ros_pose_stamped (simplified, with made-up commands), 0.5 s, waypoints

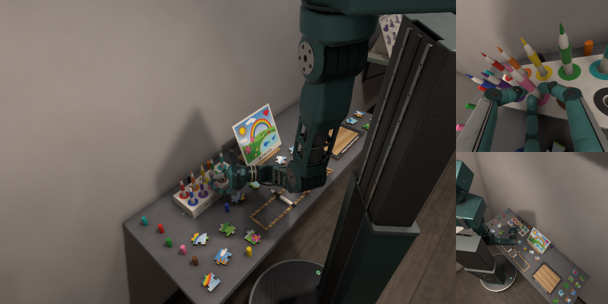R 397 -195 69, 86 -11 -50, -50 -42 -76, 15, tips 0 -15 151, 18 11 153, -10 6 151. Base. Camera 204 564 873, 12 -76 -64, -99 -11 -7
pose: {position: {x: 0.3974, y: -0.1953, z: 0.0693}, orientation: {x: -0.716, y: 0.488, z: -0.445, w: 0.226}}
gripper: {position: 0.0148}
thumb: {thumb_x: 0.0000, thumb_y: -0.0148, thumb_z: 0.1511}
index: {index_x: 0.0184, index_y: 0.0106, index_z: 0.1527}
middle: {middle_x: -0.0097, middle_y: 0.0056, middle_z: 0.1507}
base: {forward: 0.0000, left: 0.0000, turn_left: 0.000}

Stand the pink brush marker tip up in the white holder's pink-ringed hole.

pose: {position: {x: 0.3968, y: -0.1956, z: 0.0789}, orientation: {x: -0.716, y: 0.488, z: -0.445, w: 0.225}}
gripper: {position: 0.0344}
thumb: {thumb_x: 0.0000, thumb_y: -0.0247, thumb_z: 0.1522}
index: {index_x: 0.0235, index_y: 0.0135, index_z: 0.1522}
middle: {middle_x: -0.0217, middle_y: 0.0128, middle_z: 0.1520}
base: {forward: 0.0003, left: 0.0000, turn_left: 0.000}
